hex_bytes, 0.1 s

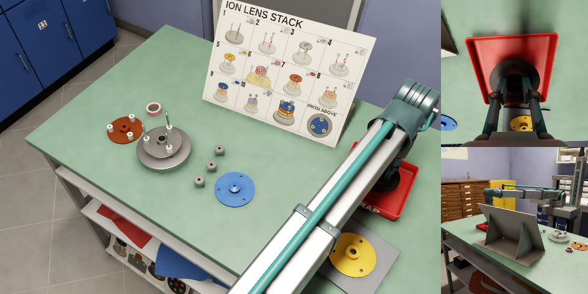R 367 779 542, 0 100 0, 83 0 -56, 29. Camera 845, -2 78 62, 100 3 0

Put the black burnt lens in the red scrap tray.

80280185B800800800FF8
